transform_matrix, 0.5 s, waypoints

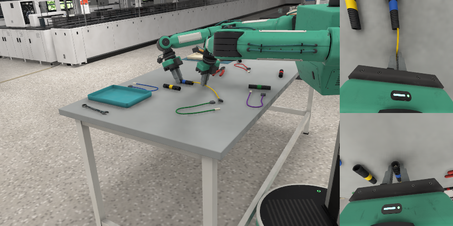R 656 -351 16, -35 24 -90, -56 -83 0, 20. L 532 -258 26, 20 -28 -94, -77 -64 2, 4. Base. Camera 594 1148 466, 8 -92 -39, -100 -6 -6
right matrix: 0.749 -0.560 -0.354 0.656 -0.507 -0.828 0.240 -0.351 -0.428 0.000 -0.904 0.016; gripper: 0.020
left matrix: 0.607 -0.768 0.205 0.532 -0.717 -0.640 -0.275 -0.258 0.342 0.021 -0.939 0.026; gripper: 0.004
base: 0.000 0.000 0.000

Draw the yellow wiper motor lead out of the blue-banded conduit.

right matrix: 0.749 -0.561 -0.354 0.656 -0.507 -0.828 0.240 -0.351 -0.428 0.000 -0.904 0.016; gripper: 0.035
left matrix: 0.607 -0.768 0.205 0.532 -0.717 -0.640 -0.276 -0.258 0.343 0.021 -0.939 0.026; gripper: 0.000
base: 0.000 0.000 -0.001
